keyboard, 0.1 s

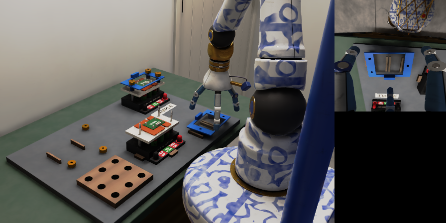R 158 552 994, 0 100 -1, -90 0 -44, 142, tips 0 -82 146, 71 41 147, -71 41 147. Base. Camera 630, 1 48 88, 100 -2 0

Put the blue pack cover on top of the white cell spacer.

> d1 f6 w1 x1 thumb 0 4 0 index -1 -1 0 middle 2 -1 0
